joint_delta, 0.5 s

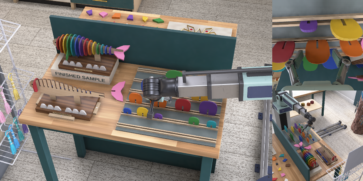R joints -10 84 94 93 -34 -90 101, 685 -19 58, 0 -56 -83, 100 0 0, 86. Torso joints 654. Base. Camera 412 1236 1384, 20 -68 -70, -97 -25 -4

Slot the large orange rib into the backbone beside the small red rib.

R500491501501500509505460 B500500500
